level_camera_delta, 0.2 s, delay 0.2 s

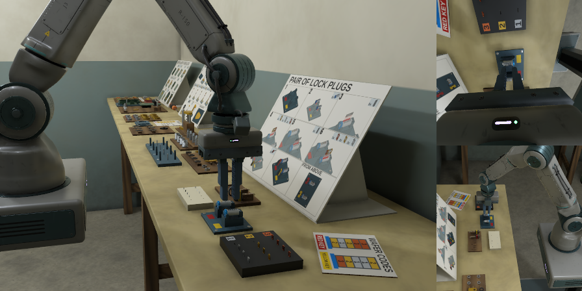R 23 264 783, 0 100 1, -96 1 -28, 12. Camera 331, 0 22 98, 100 0 0

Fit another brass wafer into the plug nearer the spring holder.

R532500411
